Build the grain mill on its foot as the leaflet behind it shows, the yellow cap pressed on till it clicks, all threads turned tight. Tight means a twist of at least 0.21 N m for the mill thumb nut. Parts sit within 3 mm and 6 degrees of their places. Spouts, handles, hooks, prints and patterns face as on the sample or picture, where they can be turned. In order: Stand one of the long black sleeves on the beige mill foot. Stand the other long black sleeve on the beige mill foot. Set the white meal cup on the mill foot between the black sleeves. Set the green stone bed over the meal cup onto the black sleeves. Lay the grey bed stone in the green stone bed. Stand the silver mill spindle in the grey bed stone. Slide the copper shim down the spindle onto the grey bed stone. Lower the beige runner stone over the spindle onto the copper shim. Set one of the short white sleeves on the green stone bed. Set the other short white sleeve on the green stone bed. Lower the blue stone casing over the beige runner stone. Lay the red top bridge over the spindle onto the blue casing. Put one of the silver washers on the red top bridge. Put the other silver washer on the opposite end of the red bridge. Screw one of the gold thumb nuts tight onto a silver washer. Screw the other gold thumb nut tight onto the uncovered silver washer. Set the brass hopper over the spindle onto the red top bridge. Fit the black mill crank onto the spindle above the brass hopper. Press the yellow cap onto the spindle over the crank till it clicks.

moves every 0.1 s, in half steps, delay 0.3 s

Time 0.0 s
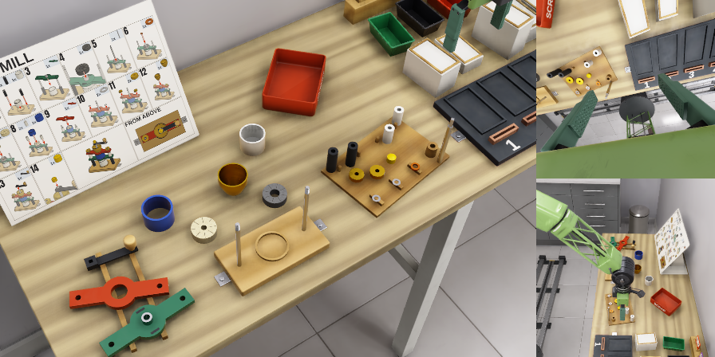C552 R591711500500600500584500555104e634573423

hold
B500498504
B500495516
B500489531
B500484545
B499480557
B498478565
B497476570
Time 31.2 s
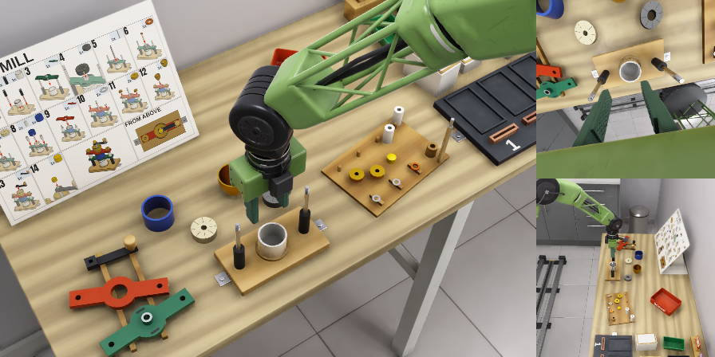C552 R497733419500600500582500557048e580595388

R413532436
R418546437500498500497
R422556441500498500500
R422562443500498502497
R424562445500498502500
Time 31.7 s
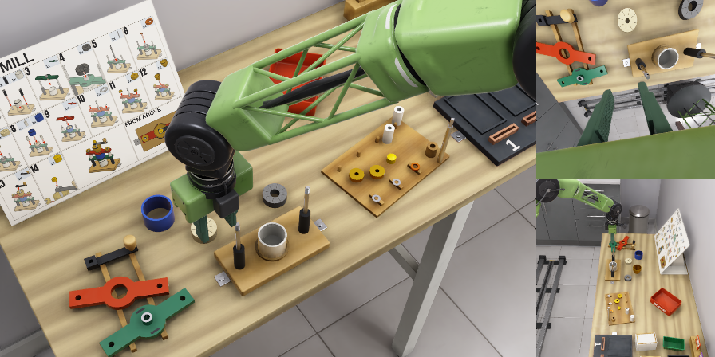C552 R475733403501600500580500559037e567606378

R426562445
R434568450500498500500
R445570460
R466562478
R487546491500500502497
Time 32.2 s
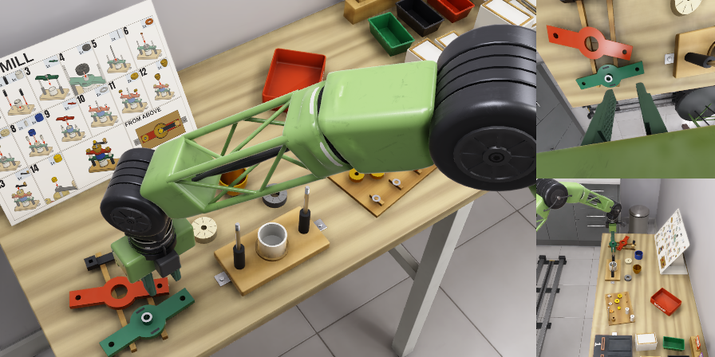C552 R455750388501600500579499561034e551626370

R498522498
R500508498500500500497
hold
hold
hold
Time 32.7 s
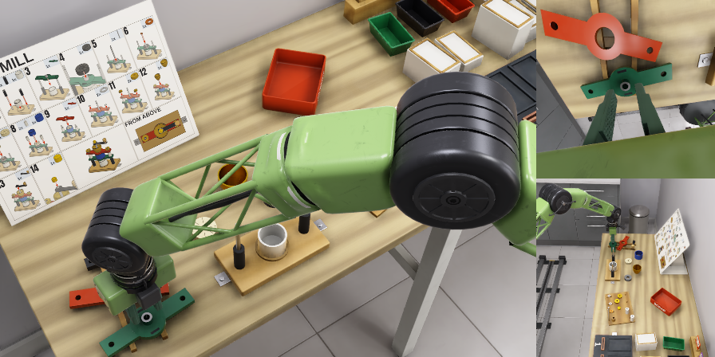C552 R450760385500600500579500561031e546635369

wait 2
R500514502
R500528502
R500536500
R500532500500500502490
R500522500
R500512500
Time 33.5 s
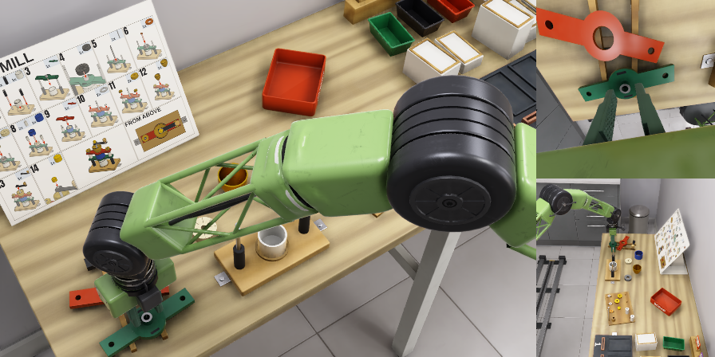C552 R450765385501600500579499561031e545637369

hold
R500500500500500500497
hold
R500500500500500500492
hold
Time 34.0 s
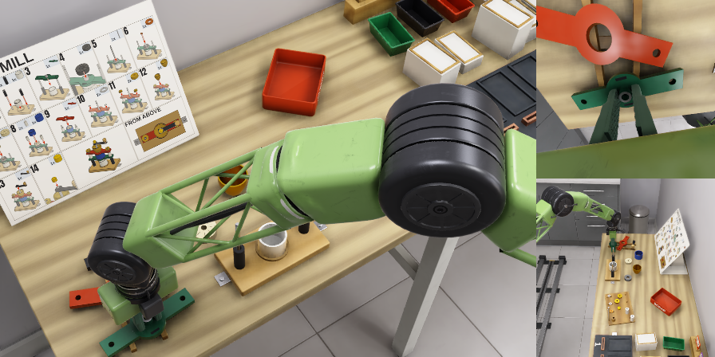C552 R450768385500600500579500561019e544639369

R500502500500500500492
hold
hold
hold
R500486500
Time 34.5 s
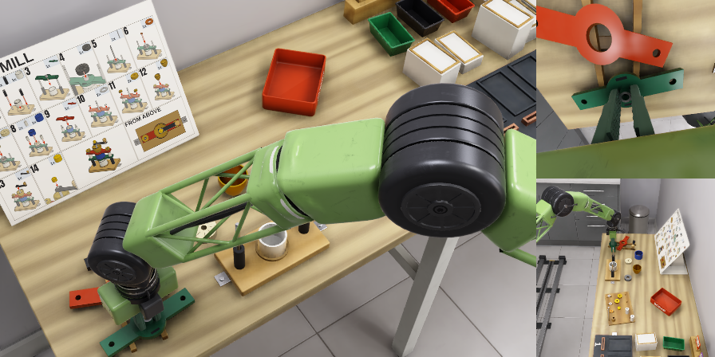C552 R450768385500600500579500561017e544639369

R500466500
R504438502
R508418505500502500500
R517406513
R525406520500504500500
R540412529
R551420539500502498500
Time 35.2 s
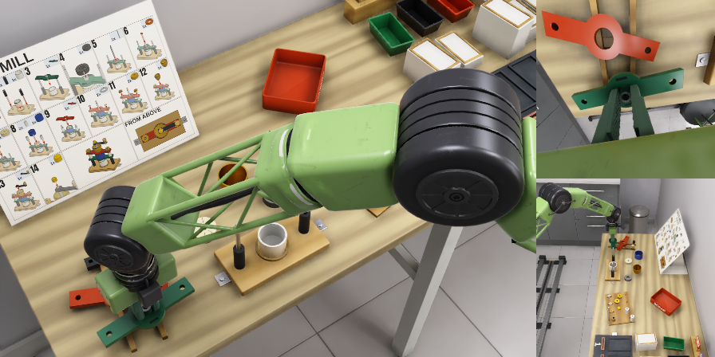C552 R452754386500600500580500560017e550628369

R561434546500504498500
R568448551
R576460555500502500500
R580470559500502500500
R580478559
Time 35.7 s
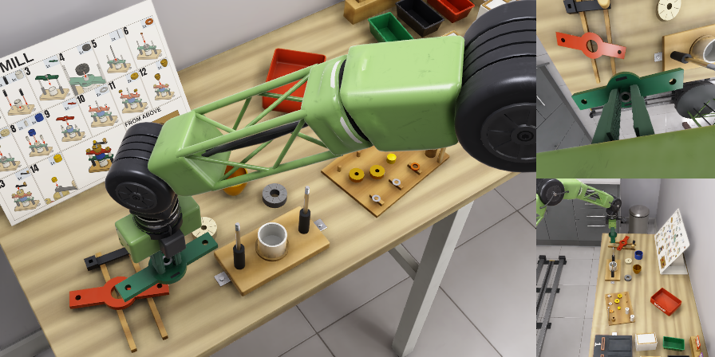C552 R465734396500600500582500558017e563609375

R580482561500502500500
R580484561500504498500
R580486559
R572504551500502500500
R559522542500502500500
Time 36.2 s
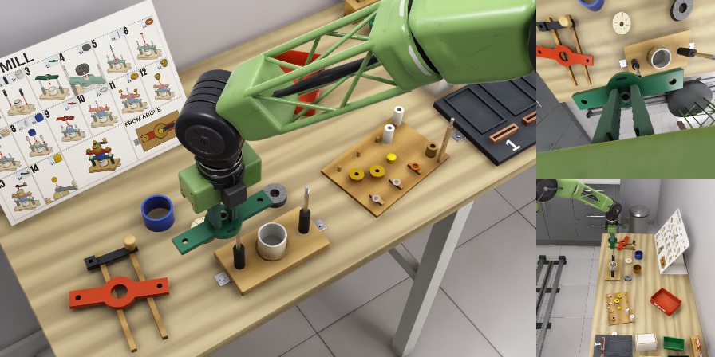C552 R487727411499600500583501556017e578595383

R534532526
R513532509
R500520502
R498506500
hold
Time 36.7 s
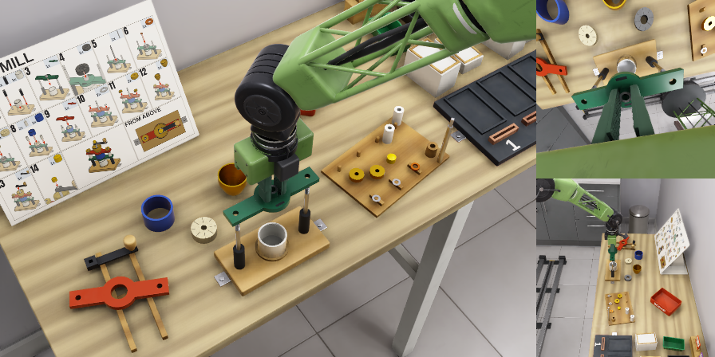C552 R502731422500600500584500555017e583593389

hold
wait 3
R500506500502500502500
R500514500504500502500
R500518500
R500522502
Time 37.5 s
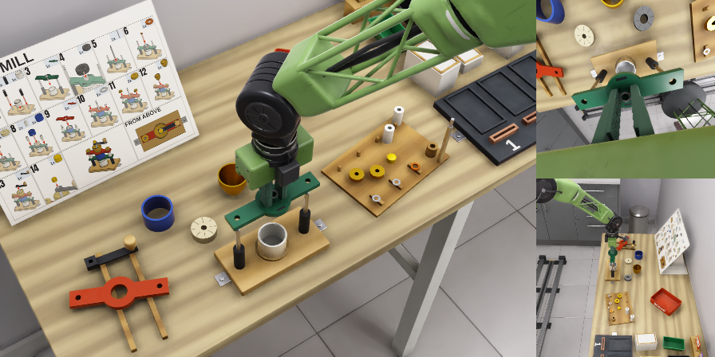C552 R501733422500600500584500555017e582593389

R502538502
R500554500
R498564500
R500560500
R500546500
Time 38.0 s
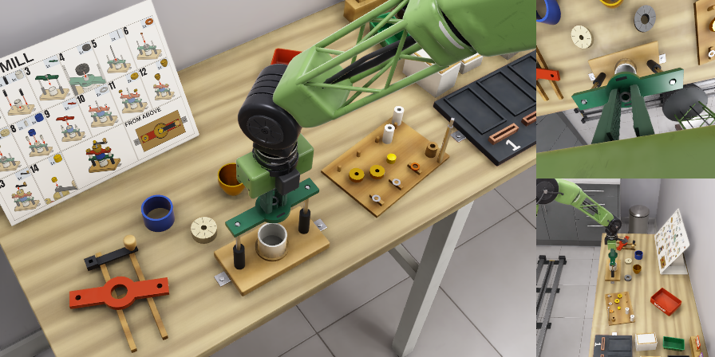C552 R502741422499600502584500555017e579598391

R500528500
R502512500
hold
hold
hold
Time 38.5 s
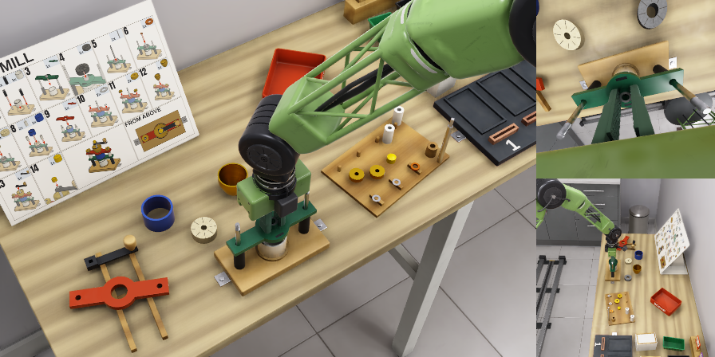C552 R501753422499600502584500555017e574604393

R500500500500500500510
hold
hold
hold
hold
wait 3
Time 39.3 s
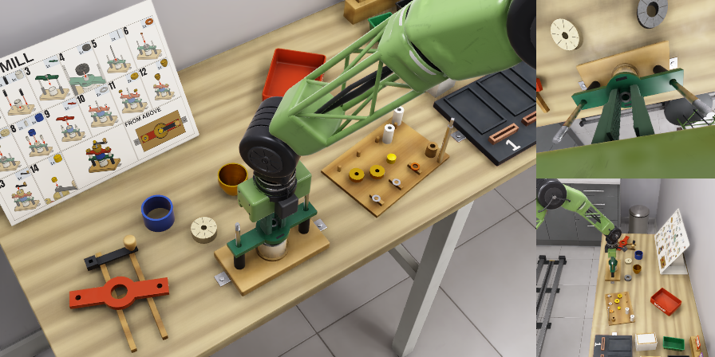C552 R501753422499600502584500555022e574604393

hold
hold
R500486500
R500472504500500500510
R501460518
R501462540498500500518
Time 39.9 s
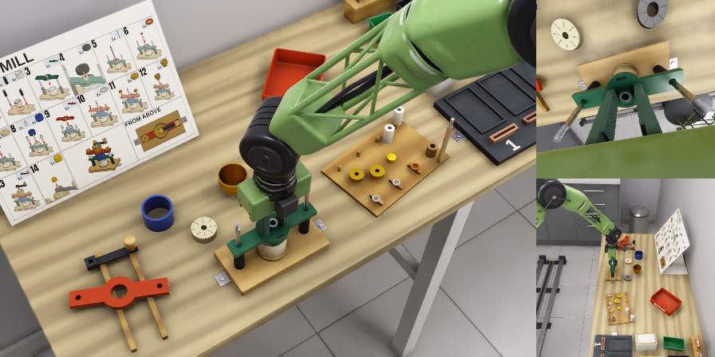C552 R501752422499600502584500555027e574603392

R500490564
R501522580500500498508
R502542588500500498500
R502542586498500500509
R501546572
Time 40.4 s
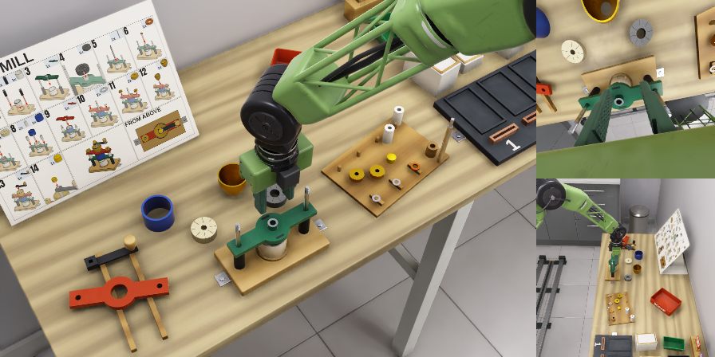C552 R502748435499600501584500555052e577603400

R502556554
R500550528
R501536512
R500518502
hold
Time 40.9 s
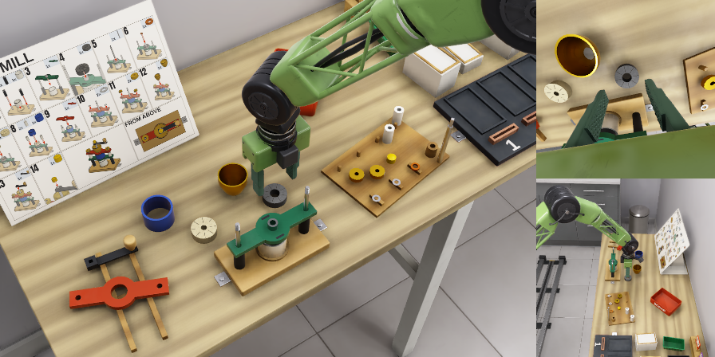C552 R503761452500600500584501555061e574615412

R500500500500500498500
R500500500
R500502500500500500500
hold
hold
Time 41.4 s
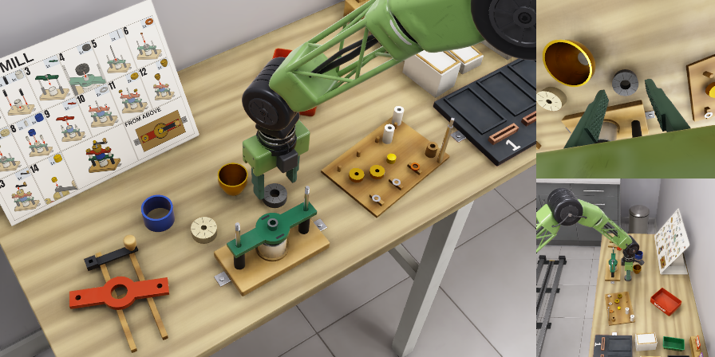C552 R503763452500600500584500555061e572617413

hold
R500514500
R500528500
R500536500
R500532498500500500489
R500522500
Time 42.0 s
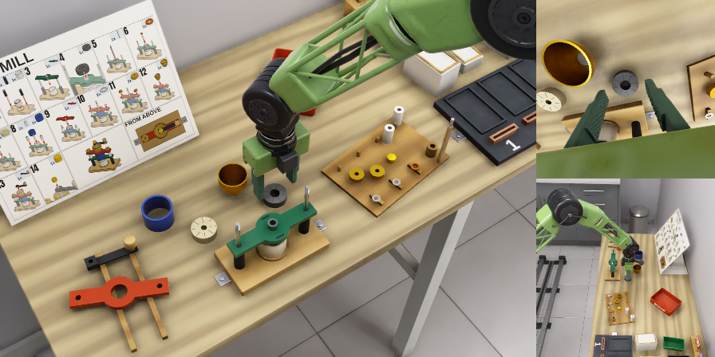C552 R503765452500600500584500555061e571619414

R500512500
hold
R500500500500500500497
hold
R500500500500500500492
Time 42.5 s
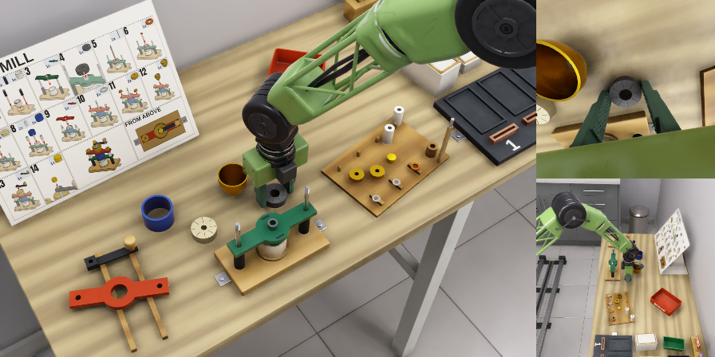C552 R503771452500600500584500555050e570622415

hold
R500500500500500500491
hold
hold
hold
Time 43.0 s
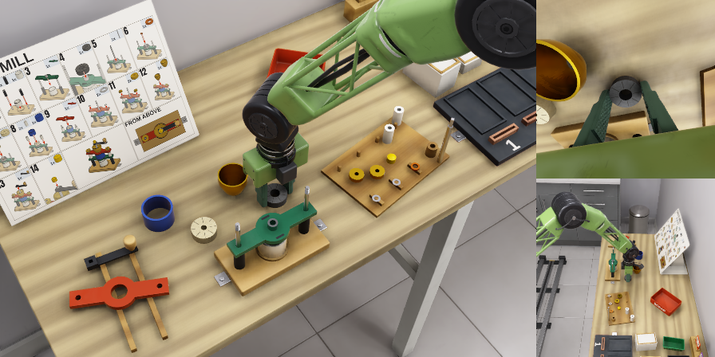C552 R503771452500600500584500555046e570622415

R500484500
R500464498
R501438488
R500422474
R499416452500498500500
R497422434
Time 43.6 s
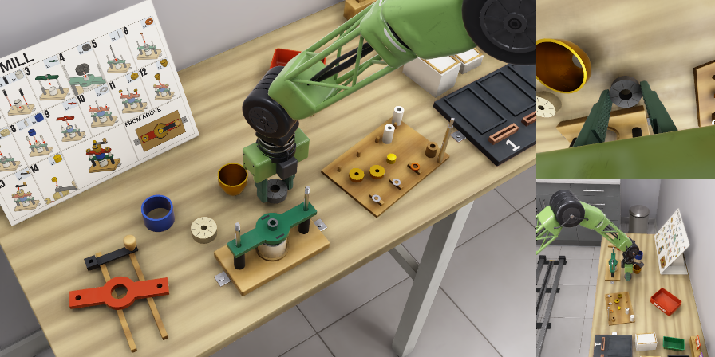C552 R503764451500600500584500555046e572617413

R497434420
R498442414
R496462414500498500500
R499484424
R497510454
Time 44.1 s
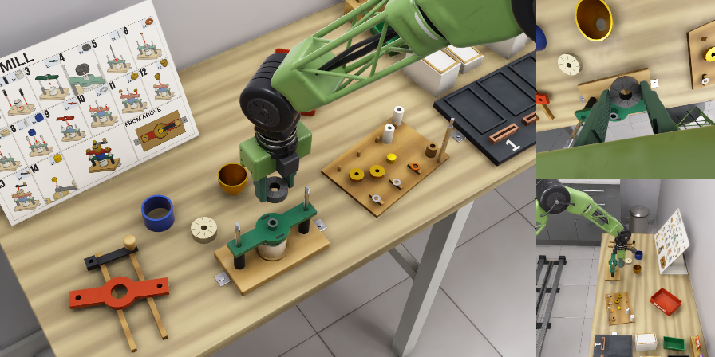C552 R502745433500600500583500556046e578601398

R499528482
R500524498
R500508500
hold
hold
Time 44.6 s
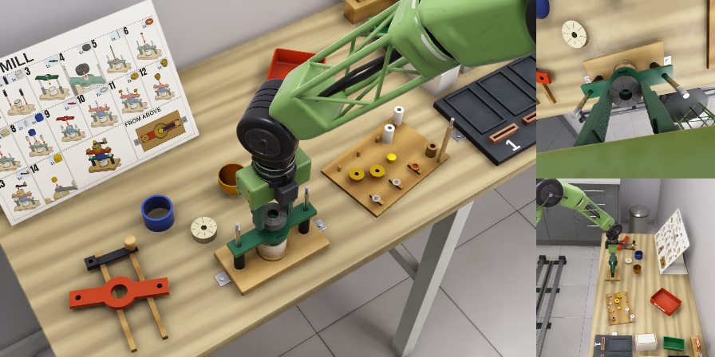C552 R501747422500600500583500556046e577600392

hold
hold
hold
R500504500
R500508500
R500510500
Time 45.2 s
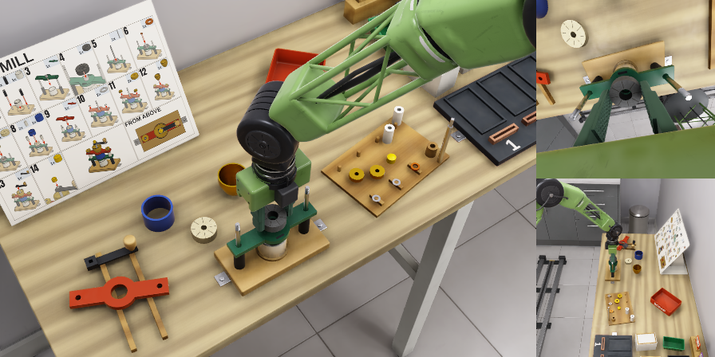C552 R501746422500600500583500556046e577600392

R502508500
hold
hold
hold
R500504500
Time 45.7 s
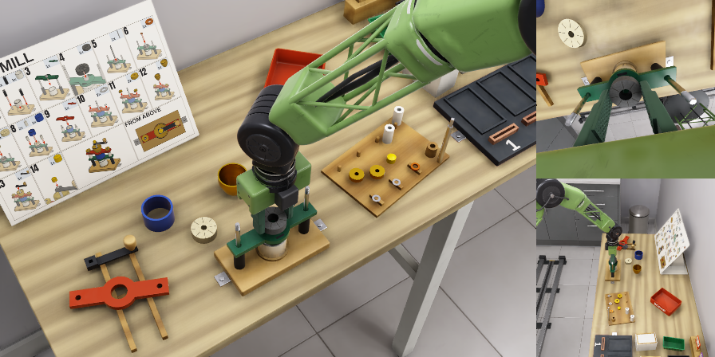C552 R502748422500600500583500556046e576601392

R500510500
R500512500
R500510500
R500506500
hold
hold
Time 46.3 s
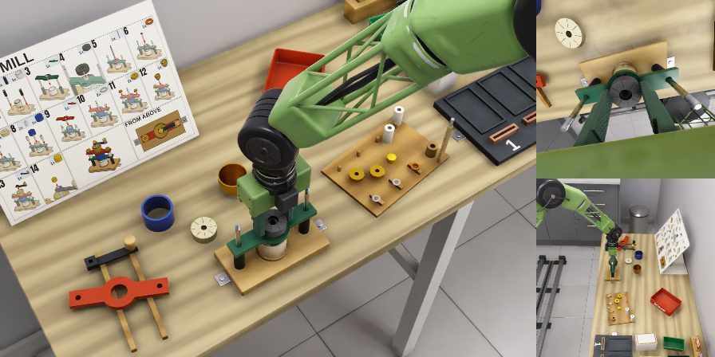C552 R502751422500600500583500556046e575603393

hold
R500500500500500500510
hold
hold
hold
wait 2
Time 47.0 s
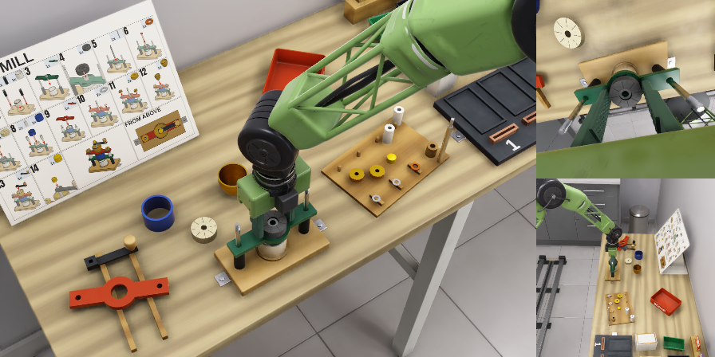C552 R502751422500600500583500556056e575603393

R500484500
R500464500500500500497
R506438504
R517422511500500500495
R538420523
R557434536500500500497
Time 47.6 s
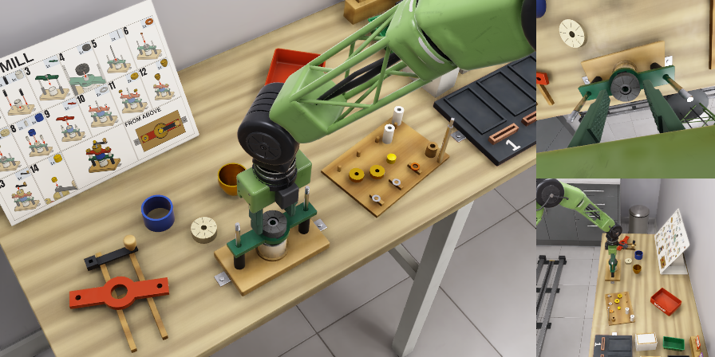C552 R502744422500600500583500556053e578599392

R574458549
R584476554
R586488556
R588492556500502498495
R588492558
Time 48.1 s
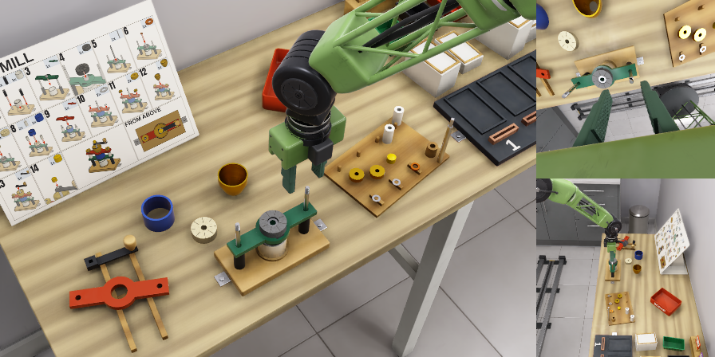C552 R518729433499600500583500556047e594586395

R588492558
R586492556500500500497
R588492556500500500495
R588492556
R586492556500500498497
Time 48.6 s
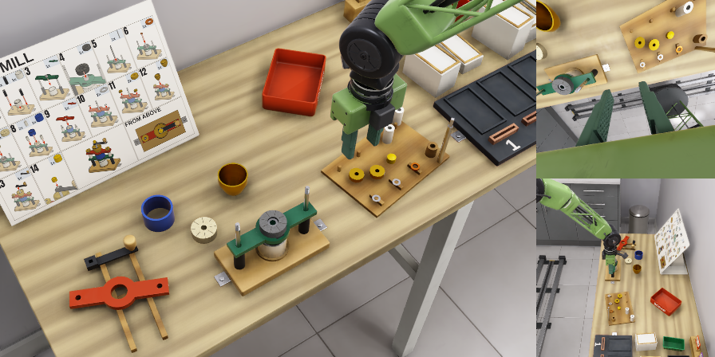C552 R542726448500600500583500556039e608579404

R586494556
R586494558500502500500
R588496556
R586504554500500498496
R569530547500500498500
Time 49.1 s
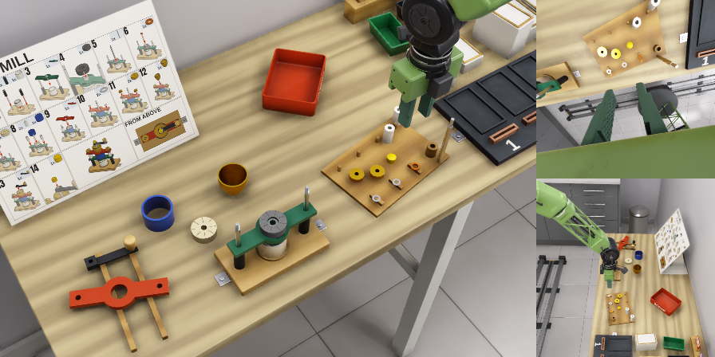C552 R566725463500600499583501555034e623574412

R552552534
R529554518
R511540507
R502522502
hold
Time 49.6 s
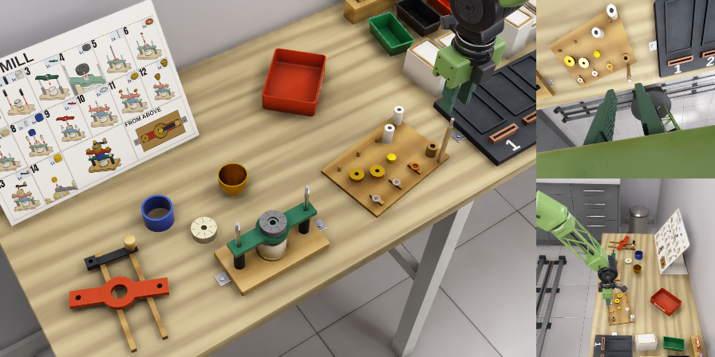C552 R583733473500600499584501555030e628577422

hold
hold
R498500500
hold
hold
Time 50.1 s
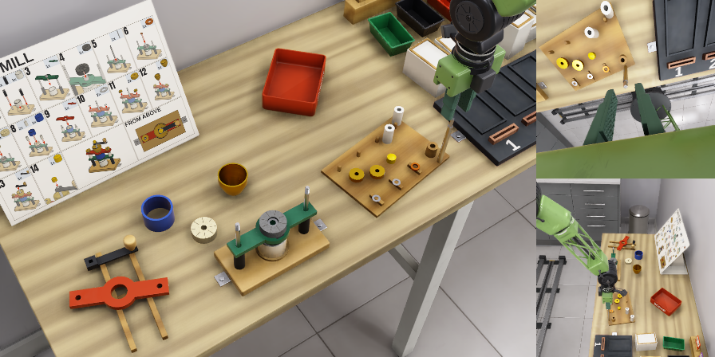C552 R583736474500600499584500555030e627578424

hold
R500512500
R500526500
R500538500
R502542500
R500544500
R500542500
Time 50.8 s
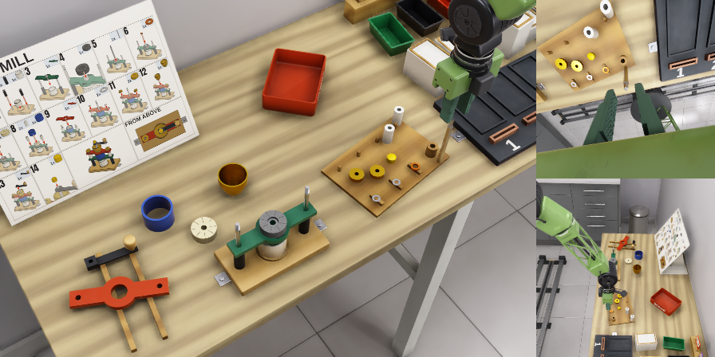C552 R583739474500600499584500555030e625581426

R500536498
R500530500500500500484
R500520500
R500512500
hold
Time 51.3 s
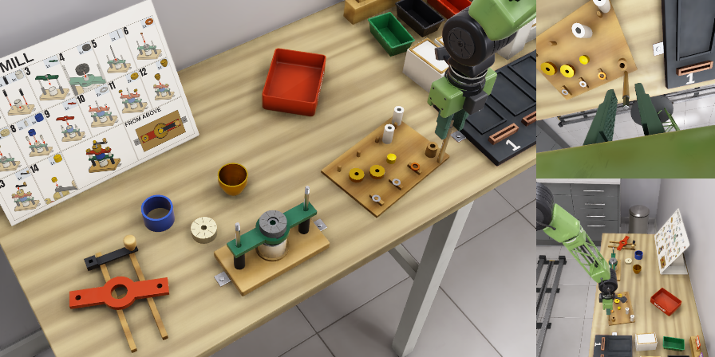C552 R583750474500600499584500555030e620587432

hold
R500500500500500500496
hold
R500500500500500500490
hold
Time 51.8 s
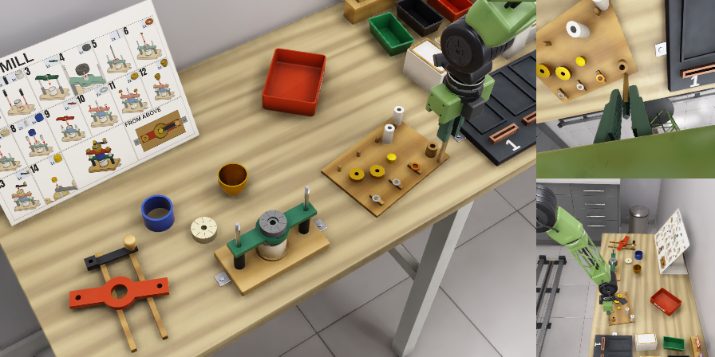C552 R583753474500600499584500555012e620588432

hold
hold
hold
hold
R500484500
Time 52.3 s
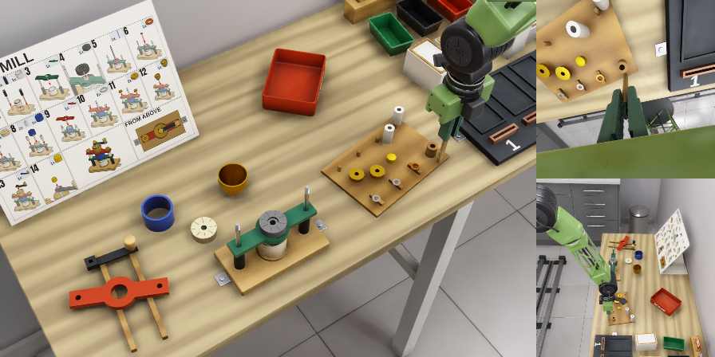C552 R583753474500600499584500555008e620588432

R500468500
R500454500502502500500
R498446498500504500500
R485432489500510500500
R471424480500516500500
R446434466500520500500
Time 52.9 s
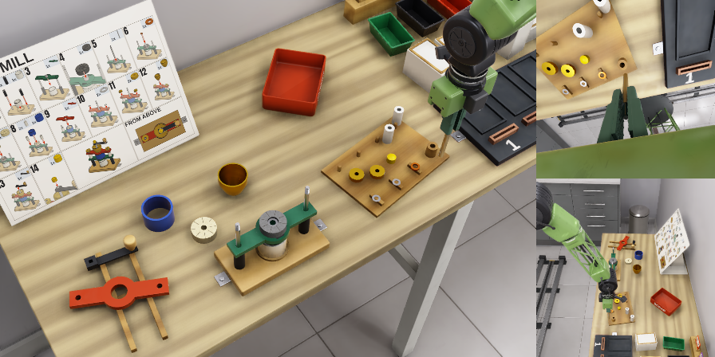C552 R583745474500600500584500554008e624582427

R427452455500520500500
R416468448500518500500
R414472446500518500500
R416474444498518500500
R414476444498516502500
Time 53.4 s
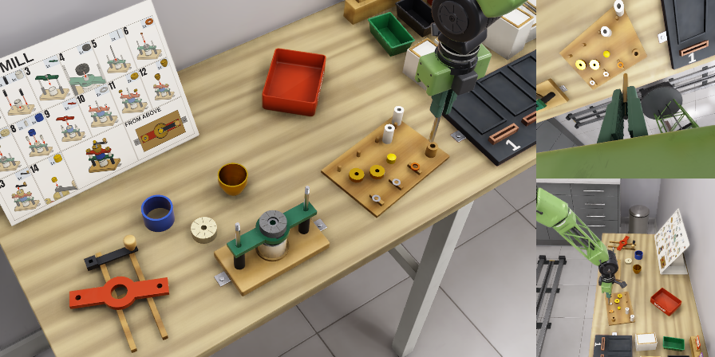C552 R570729465500600500592500540008e621576414

R414476444500516502500
R414476444500518500500
R414476446500518500500
R416476446498518500500
R416476444498518502500
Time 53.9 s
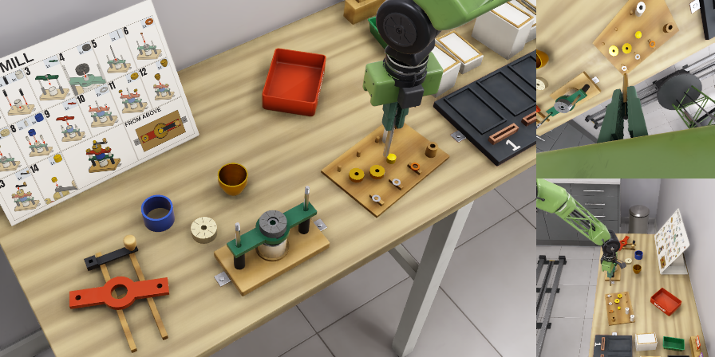C552 R546722450500600500597500525008e611576403

R414476444500516502500
R414476446500516500500
R414478446500518500500
R414494446500520502500
R420514447500522502500
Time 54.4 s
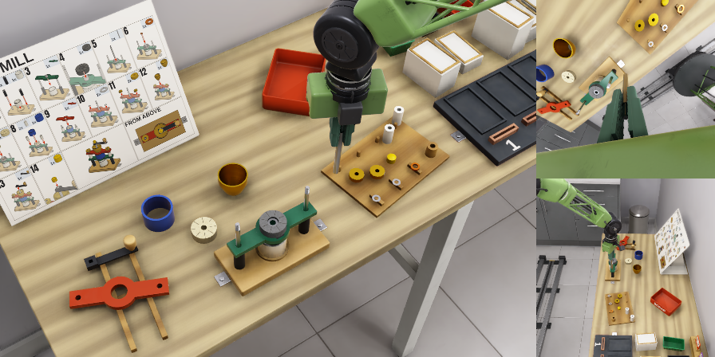C552 R523715435500600500600500508008e601580393

R439544460500518500500
R460566475500512500500
R481564489
R496544496
R502522500
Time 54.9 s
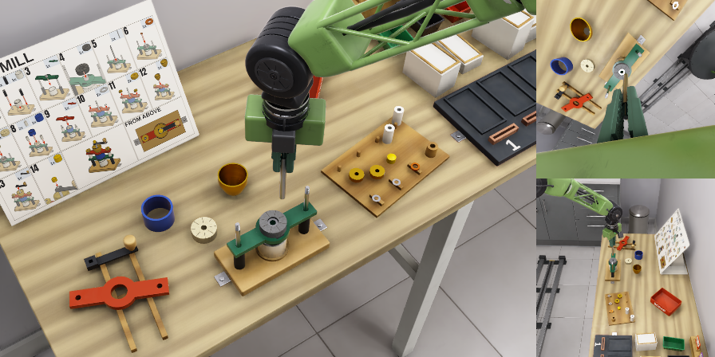C552 R503720423500600500600500491008e587589388

hold
hold
hold
hold
hold
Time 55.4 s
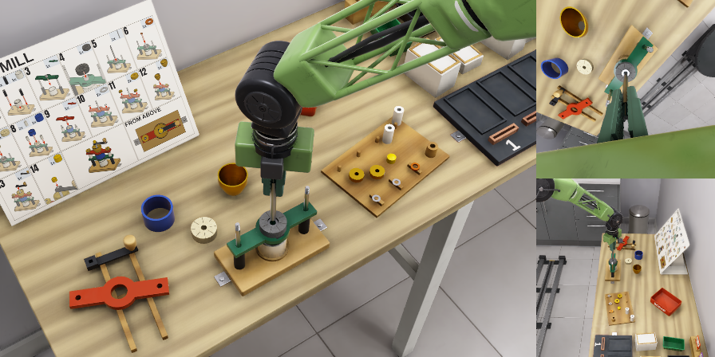C552 R501728422500600500599500489008e584591389

hold
R500510500
R500518500
R500520500
R500516500
R498516500
R498516500
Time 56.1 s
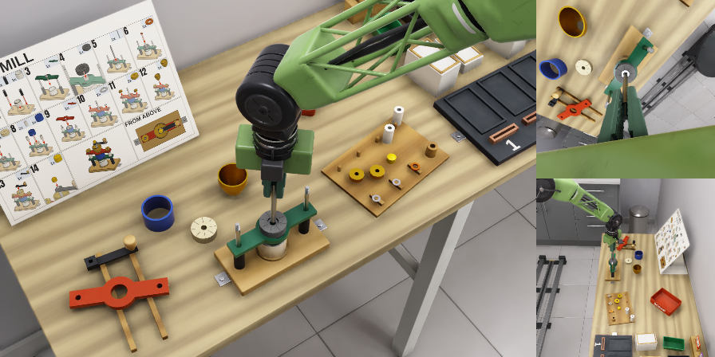C552 R501731422500600500599500489008e583593390

R500510500
hold
hold
R500502500500500500519
hold
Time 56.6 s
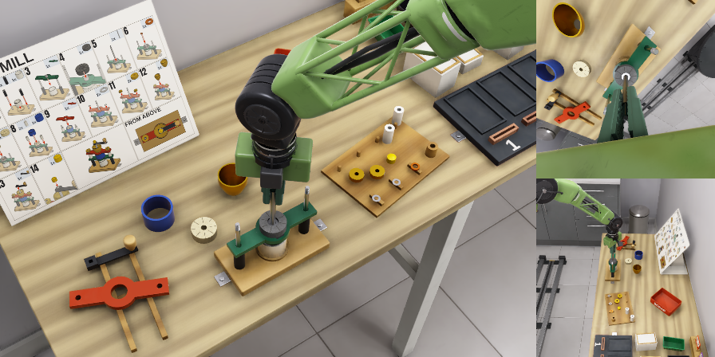C552 R501734422500600500599500489008e582594390

hold
hold
hold
hold
hold
